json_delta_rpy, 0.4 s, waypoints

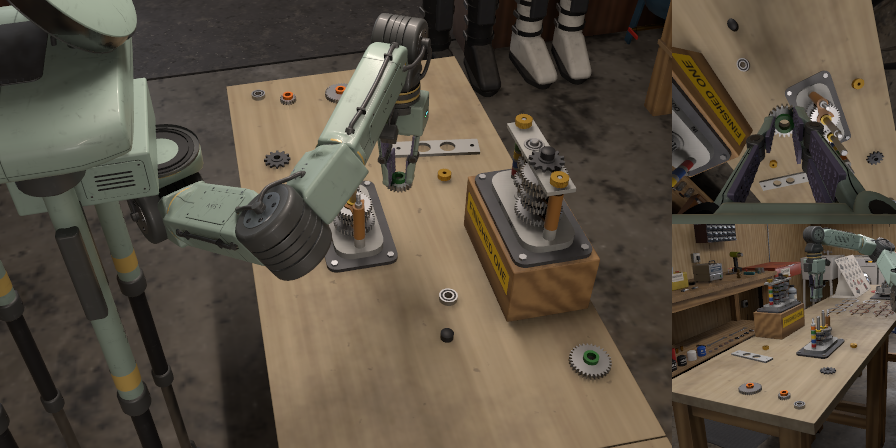R 608 -14 204, 1 -1 -100, -89 46 -1, 22. Base. Camera 338 -1033 1054, 11 73 -68, 98 -19 -4

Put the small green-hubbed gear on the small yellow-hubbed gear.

{"arm": {"position": {"x": -59.1, "y": 121.2, "z": -13.1}, "rotation": {"roll": 0.3, "pitch": 0.1, "yaw": 0.8}, "grip": 0.10}, "base": {"forward": -0.2, "left": 0.1, "turn_left": 0.0}}
